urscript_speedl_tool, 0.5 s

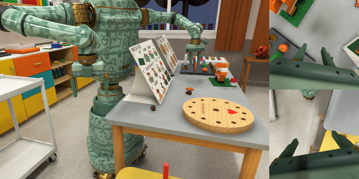R -176 258 659, 0 100 1, 99 0 12, 110. L 402 261 1201, 3 99 -10, -97 1 -26, 48. Base. Camera 1110, -1 35 94, 100 1 0

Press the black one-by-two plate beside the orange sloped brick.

speedl(in_tool([0.000, 0.000, 0.000, 0.00, 0.00, 0.00]), a=5) # right
rq_move(0) # right
speedl(in_tool([-0.130, 0.162, 0.063, 0.04, -0.14, -0.61]), a=5) # left
rq_move(145) # left
set_base([0.000, 0.000, 0.000])
